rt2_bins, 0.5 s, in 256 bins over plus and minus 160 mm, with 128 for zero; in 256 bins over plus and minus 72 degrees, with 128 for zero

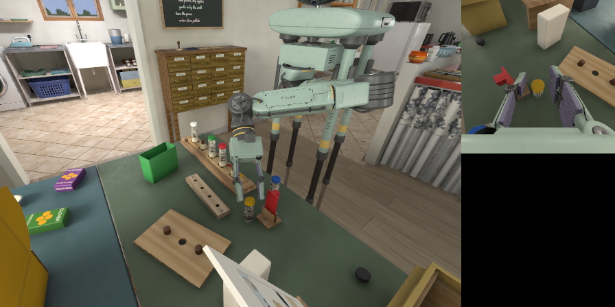R 743 193 94, 49 59 -64, 77 -64 0, 42. Camera 1077 440 472, -61 -58 -53, -70 72 1

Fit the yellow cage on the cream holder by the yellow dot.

0 128 128 101 128 128 128 167
